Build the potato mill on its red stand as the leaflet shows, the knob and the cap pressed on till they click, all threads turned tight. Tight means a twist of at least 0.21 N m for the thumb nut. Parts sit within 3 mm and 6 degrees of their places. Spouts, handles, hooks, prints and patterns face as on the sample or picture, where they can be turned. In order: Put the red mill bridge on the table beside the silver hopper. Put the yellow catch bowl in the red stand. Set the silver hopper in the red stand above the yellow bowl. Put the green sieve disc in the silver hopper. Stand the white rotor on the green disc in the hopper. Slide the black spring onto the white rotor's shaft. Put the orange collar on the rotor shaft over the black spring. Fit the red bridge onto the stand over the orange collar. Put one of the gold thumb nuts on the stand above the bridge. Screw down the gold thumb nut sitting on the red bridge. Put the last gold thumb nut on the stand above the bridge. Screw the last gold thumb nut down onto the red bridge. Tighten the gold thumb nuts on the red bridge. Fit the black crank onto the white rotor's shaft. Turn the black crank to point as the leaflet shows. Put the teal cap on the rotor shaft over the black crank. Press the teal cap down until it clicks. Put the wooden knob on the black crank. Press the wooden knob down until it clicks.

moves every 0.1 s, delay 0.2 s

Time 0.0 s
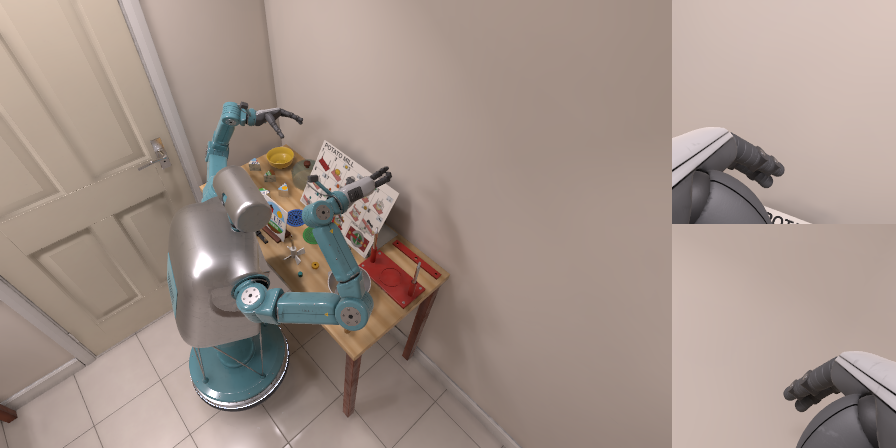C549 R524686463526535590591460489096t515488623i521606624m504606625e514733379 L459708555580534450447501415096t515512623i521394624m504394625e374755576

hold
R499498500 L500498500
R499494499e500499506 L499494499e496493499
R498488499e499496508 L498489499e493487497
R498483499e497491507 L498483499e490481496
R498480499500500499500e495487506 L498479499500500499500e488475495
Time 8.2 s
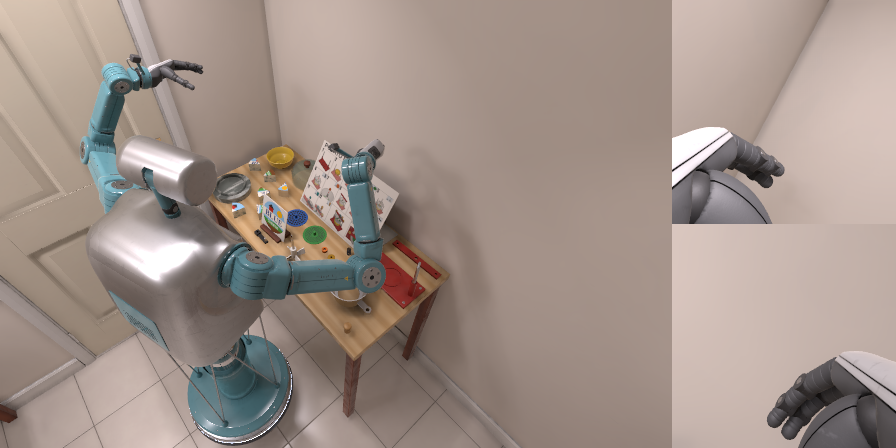C549 R525688486481575563578472557033t515522624i524569625m506571625e521716397 L387651542594534502502501400096t515512623i521394624m504394625e304697504

R525546490489501496500i500504501
R525546490489500497500
R525546490489500497500
R525545490489500497500
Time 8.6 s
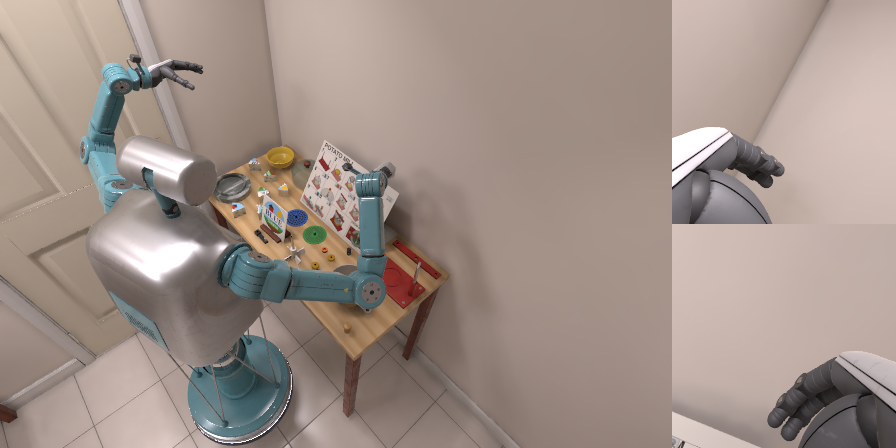C549 R536709481485585550576478560031t515524624i524570625m507570625e521721387 L387651542594534502502501400096t515512623i521394624m504394625e304697504

R524545490489500497500
R524546490489500496500
R525546491489501496500
R525546491489501497500
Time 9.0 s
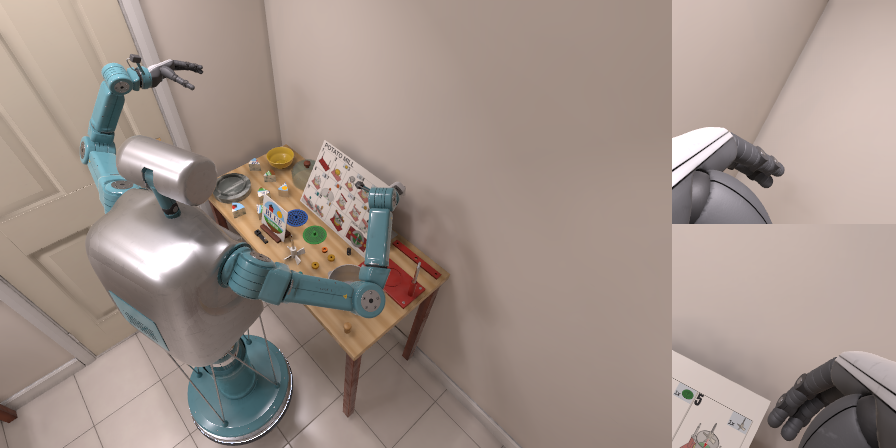C549 R547729476489593535575485564032t515523624i523570625m507570625e520724381 L387651542594534502502501400096t515512623i521394624m504394625e304697504

R524546491489500497500
R524546491489500496500
R525546490490500496500
R524545490490500497500
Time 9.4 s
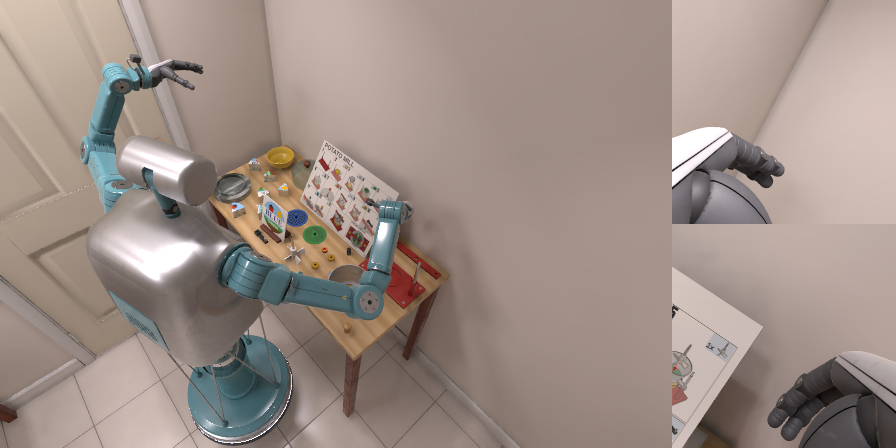C549 R558749471494598520575492566032t515523624i523570625m507570625e519726380 L387651542594534502502501400096t515512623i521394624m504394625e304697504

R521541492490500497500
R518535494492500497500
R514525495494500498500
R509516496496501498500
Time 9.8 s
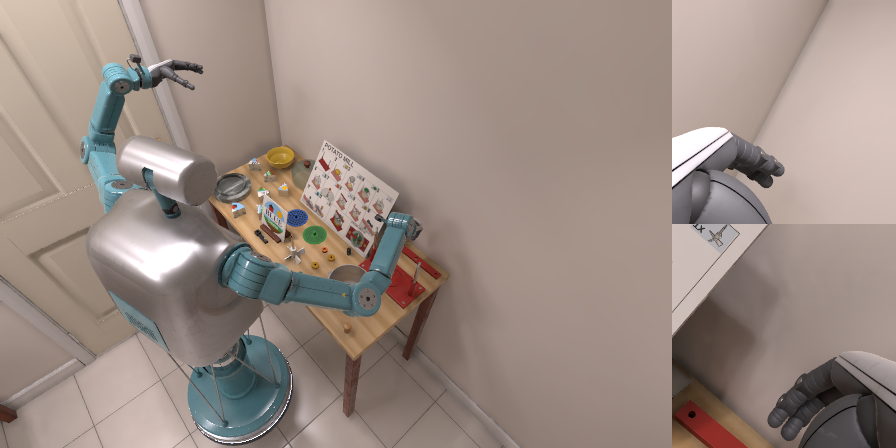C549 R568768467498600505575498566032t515523624i523570625m507570625e518729384 L387651542594534502502501400096t515512623i521394624m504394625e304697504

R504507498
hold
hold
Ri498509500m498509500
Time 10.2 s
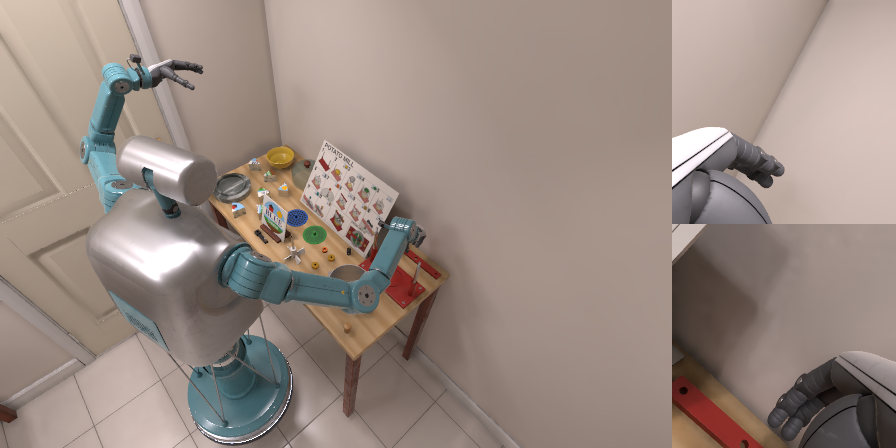C549 R571774465500600500575500566032t515523624i523570625m507570625e517730386 L387651542594534502502501400096t515512623i521394624m504394625e304697504

Ri498524500m498518501
Ri497517501m498523502
Ri498510501m499523501
Ri499505501m499519499
Ri500506500
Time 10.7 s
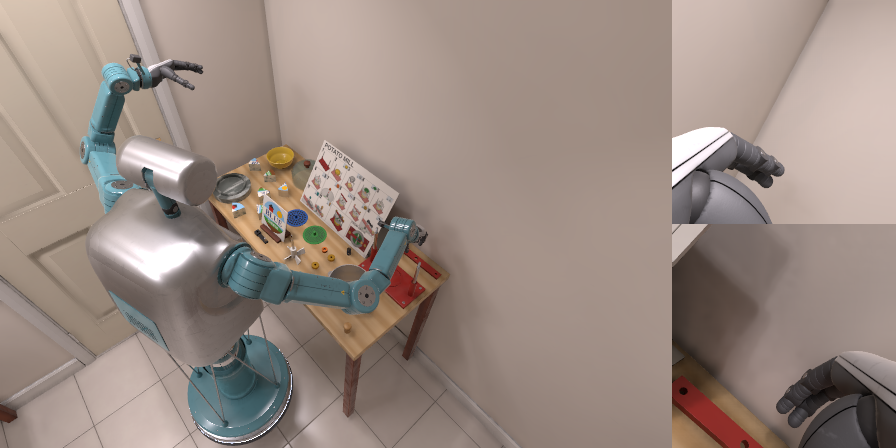C549 R571774465500600500575500566051t515523624i521589626m505590627e517730386 L387651542594534502502501400096t515512623i521394624m504394625e304697504

Ri501508499
Ri501508499m500502499
hold
Ri500506499
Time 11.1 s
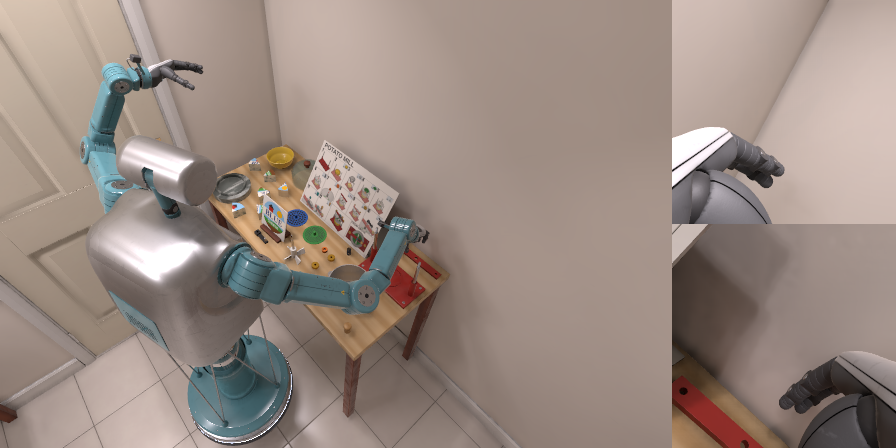C549 R571774465500600500575500566062t515523624i521596626m504605626e517730386 L387651542594534502502501400096t515512623i521394624m504394625e304697504

Ri500504499
hold
R501501500
R505505499500499500500
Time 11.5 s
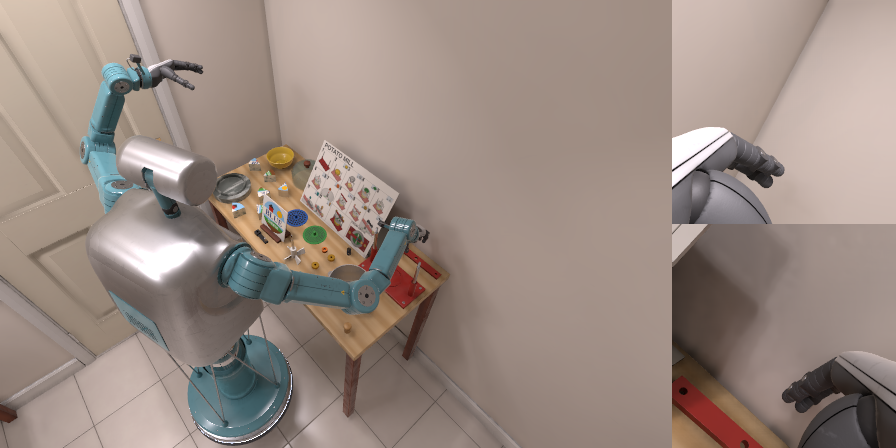C549 R571774465500600500575500566066t515523624i521604625m504605625e517730386 L387651542594534502502501400096t515512623i521394624m504394625e304697504

R509511498
R510519497
R509524498
R506527499
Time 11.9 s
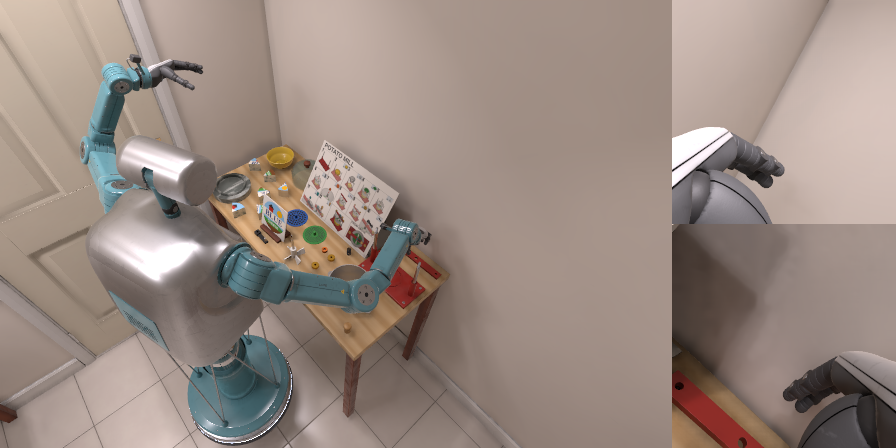C549 R574777465500600500575500567067t515523624i521605625m504605625e517730387 L387651542594534502502501400096t515512623i521394624m504394625e304697504

R503528499
R500528499
R499525500
R500518500
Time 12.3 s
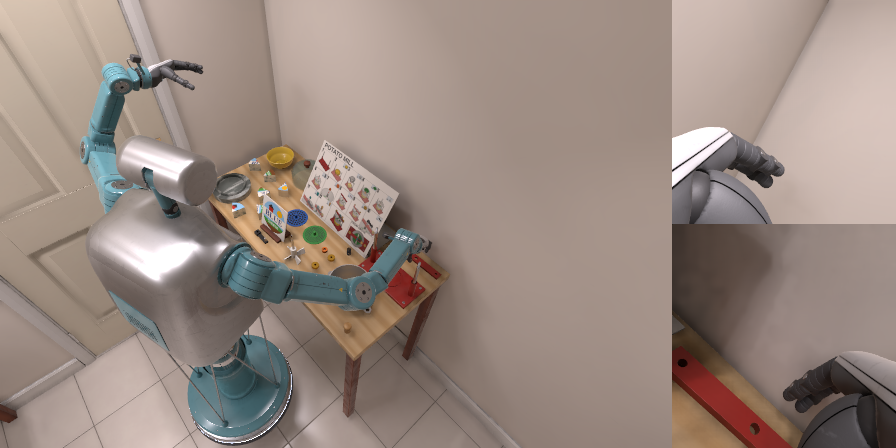C549 R576789464500600500575500566067t515523624i521605625m504605625e515733391 L387651542594534502502501400096t515512623i521394624m504394625e304697504

R500512500
R500509500
R500508500
hold
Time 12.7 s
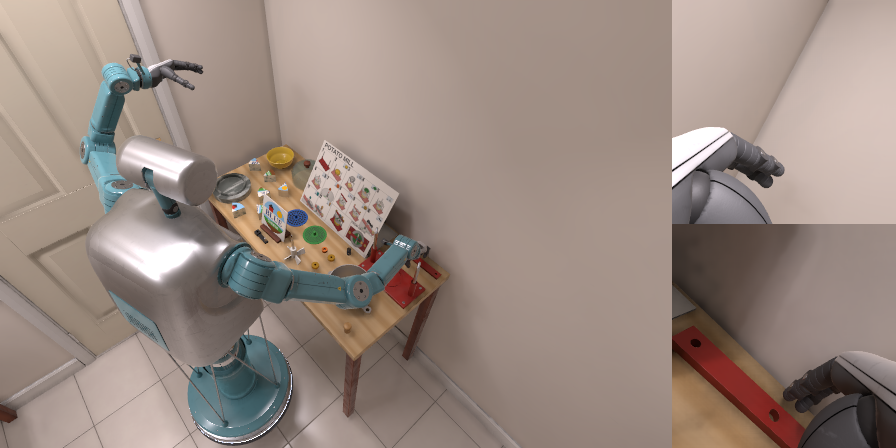C549 R576797464500600500575500566067t515523624i521605625m504605625e513735393 L387651542594534502502501400096t515512623i521394624m504394625e304697504

R500501500
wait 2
Rt500498500i503493501m503494500
Ri502488501m503489500
Ri502487500m502488500
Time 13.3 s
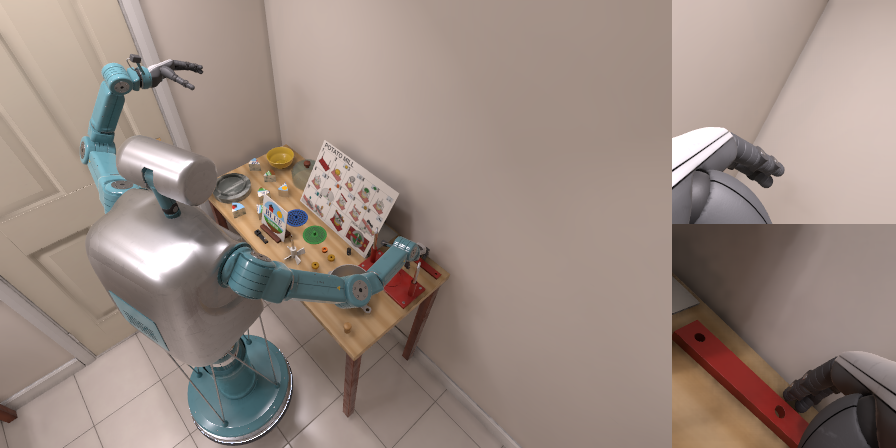C549 R576798464500600500575500567067t515523624i521604625m504605625e512735394 L387651542594534502502501400096t515512623i521394624m504394625e304697504

Ri501502500m500488500
Rm500488500
Rt500496500i500507500m500488500
Rt500502499i499493500m500499500
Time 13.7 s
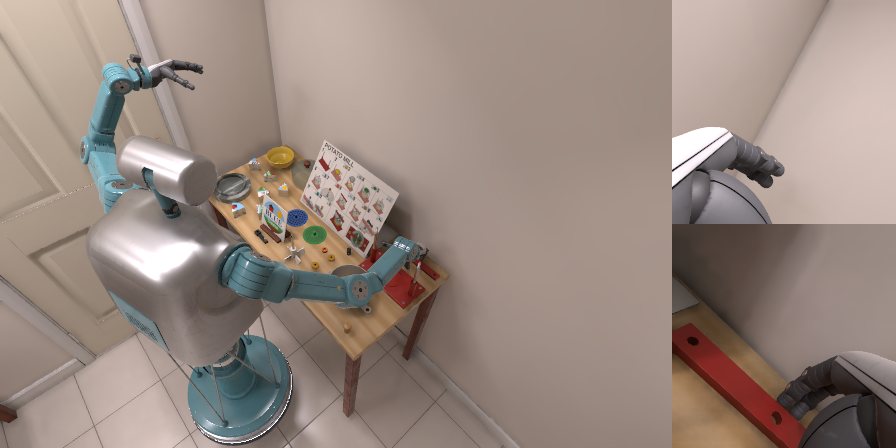C549 R576798464500600500575500566057t515521624i524596626m506591625e512735394 L387651542594534502502501400096t515512623i521394624m504394625e304697504

Rt501511498i499487501m500499500
Rt502522495i499483501m500495499
Rt502523494i500486500m500491499
Rt499491502i501505499m500499500
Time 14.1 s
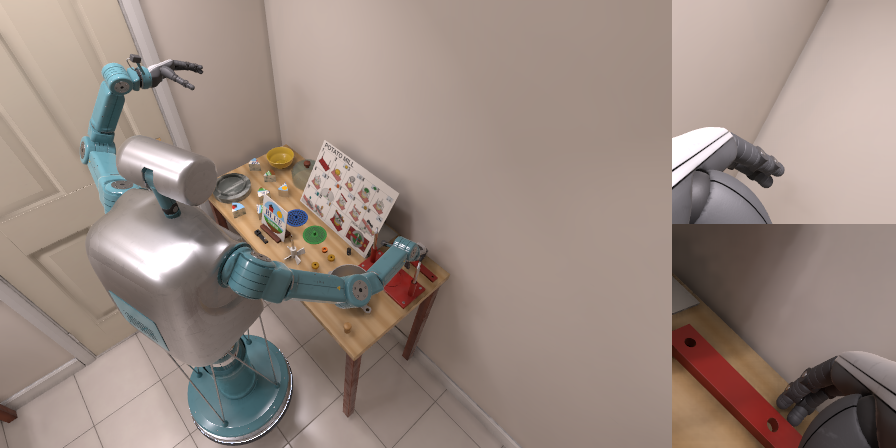C549 R576798464500600500575500566047t516526623i523590626m506586625e512735394 L387651542594534502502501400096t515512623i521394624m504394625e304697504

Ri501504499
Ri500499499
Ri500491499
Rt500498500i500489500
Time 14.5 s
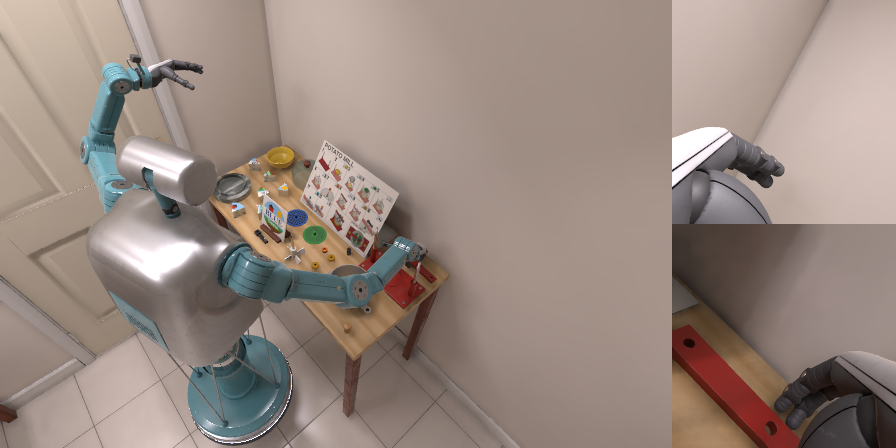C549 R576798464500600500575500566045t515525624i524588626m506582625e512735394 L387651542594534502502501400096t515512623i521394624m504394625e304697504

Rt500501499i500496500m500499500
Rt501513497i500497500m500494499
Rt502522494i499494499m500489498
Rt502524493i499491498m500487497
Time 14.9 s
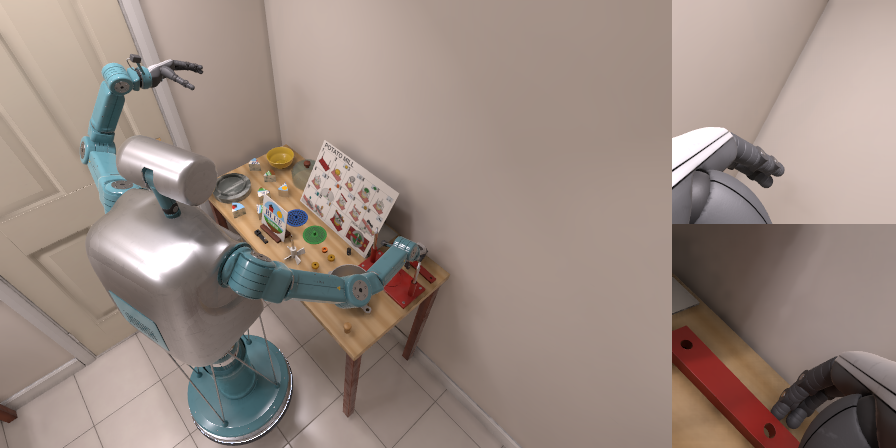C549 R576798464500600500575500566043t515522624i524578626m506583625e512735394 L387651542594534502502501400096t515512623i521394624m504394625e304697504

Rt502517494m500492498
Rt501511497i499491499m500492499
Rt500505500i500495500m500496500
Rt500501501i500497500m500498501
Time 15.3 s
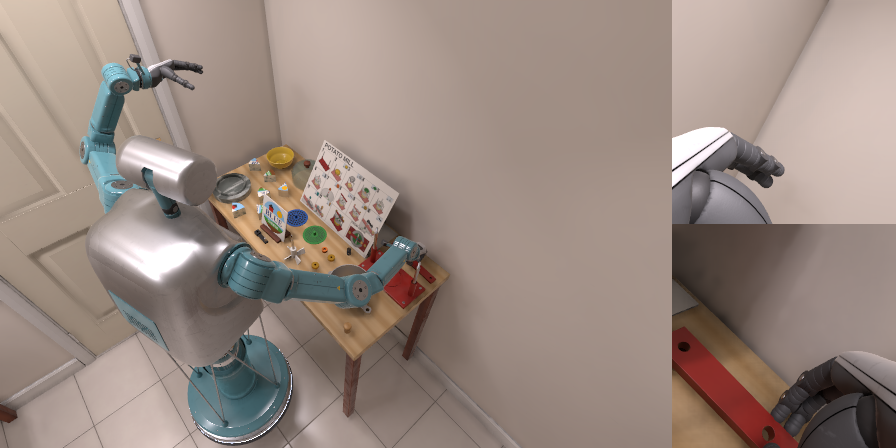C549 R576798464500600500575500566019t517540620i523574625m507573623e512735394 L387651542594534502502501400096t515512623i521394624m504394625e304697504

Rt499498501i501500500m500501500
R500503500t499496501i500501500m500502500
R501504500i500499500m500499500
Rt499495502i500499500m500499501
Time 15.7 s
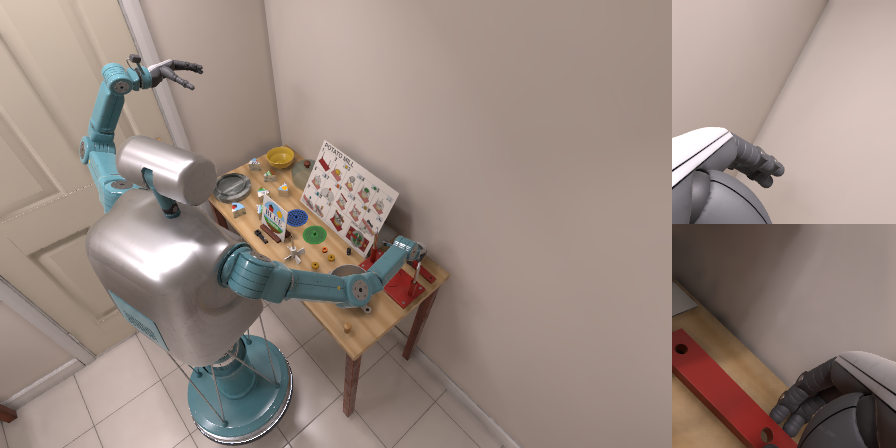C549 R576797464500600500575500566019t516539621i524574625m507573624e512735394 L387651542594534502502501400096t515512623i521394624m504394625e304697504

R500504500t499486503m500500501
R500505500i500501500
R500505500t500483502i500499500m500499500
Rt500489501
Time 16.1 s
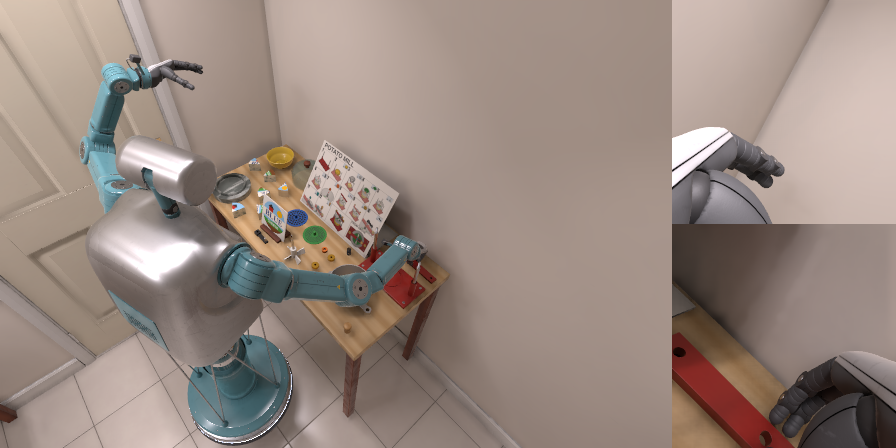C549 R577797465500600500575500566024t515534623i524573625m507573625e512735395 L387651542594534502502501400096t515512623i521394624m504394625e304697504

Rt500495500
hold
Rt500506500i500496500m500496500
Rt500505500
Ri500496500m500496500
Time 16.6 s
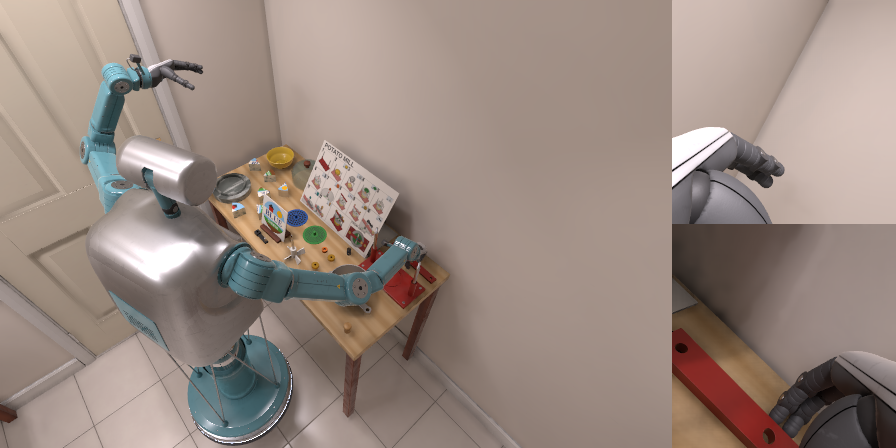C549 R577798465500600500575500566037t515521624i524573625m507572625e512735395 L387651542594534502502501400096t515512623i521394624m504394625e304697504

Rt500504500i500496500m500495500
Ri500496500
Rt500503500i500496500
Rt501508498i500497499m500497499
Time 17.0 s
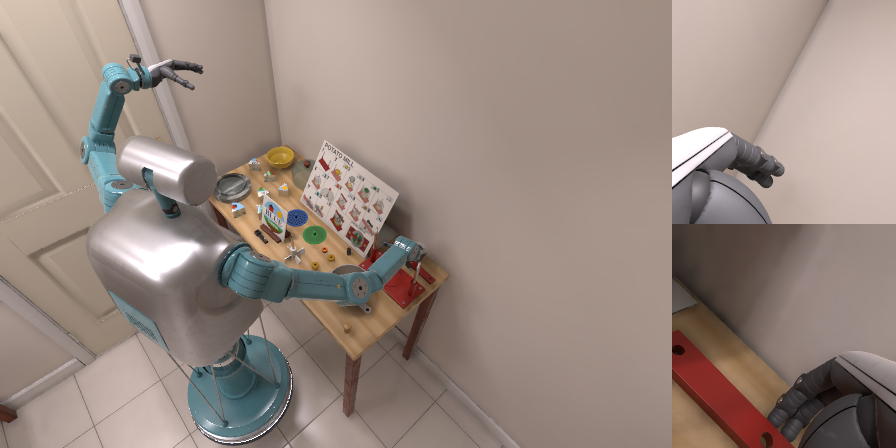C549 R577798465500600500575500566027t515526624i524569625m507568625e512735396 L387651542594534502502501400096t515512623i521394624m504394625e304697504

Rt502517495i499493498m499493497
Rt502525491i498489496m499489495
hold
Rt502524492i498487497m500488496
hold
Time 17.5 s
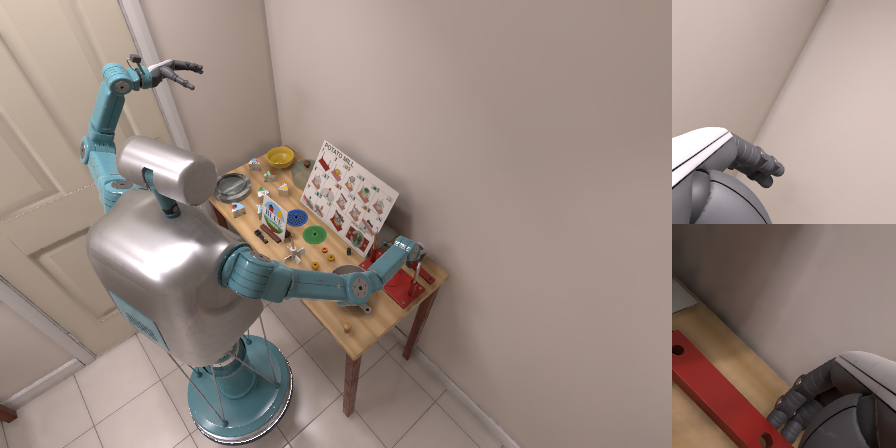C549 R577798465500600500575500566023t515528624i524567625m506566625e512735395 L387651542594534502502501400096t515512623i521394624m504394625e304697504

hold
Ri499488496m499488495
Rt502522493i499489497m499489496
R500496500t502519494i499491497m499490496
R500490500t501518494m499491496
R501480500t501518495
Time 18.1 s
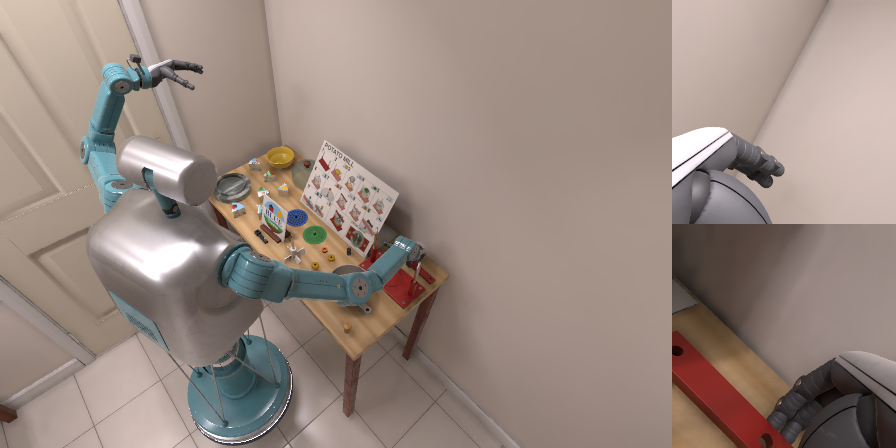C549 R577798465500600500575500566022t515528624i523566625m507565625e512735395 L387651542594534502502501400096t515512623i521394624m504394625e304697504

R502470499e510490488
R500460498500499500500t502521493i499490497m500490496
R497452497t502523492i499489497m500490496
R493448495500498501500
